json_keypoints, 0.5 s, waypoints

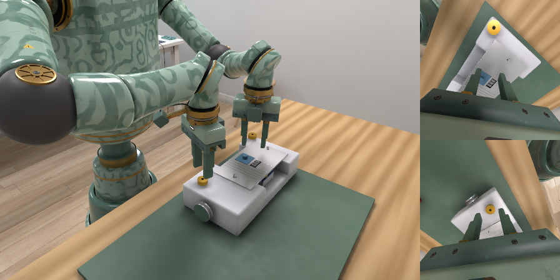R 374 -182 128, 0 0 -100, -75 66 0, 38. L 458 -25 123, 1 -1 -100, 100 7 1, 38. Base. Camera 561 -682 513, -28 82 -51, 95 32 0
{"right": {"points": [374.2, -182.3, 247.9, 395.5, -201.2, 127.7, 351.8, -163.0, 128.0]}, "left": {"points": [456.9, -24.2, 243.2, 486.6, -23.0, 123.3, 428.6, -27.0, 123.0]}, "base": [0.0, 0.0, 0.000]}

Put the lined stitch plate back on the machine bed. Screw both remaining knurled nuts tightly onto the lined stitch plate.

{"right": {"points": [374.3, -182.0, 247.2, 400.6, -170.7, 127.1, 346.9, -192.8, 127.3]}, "left": {"points": [438.9, 61.0, 245.9, 465.6, 73.0, 126.0, 412.9, 48.4, 125.9]}}
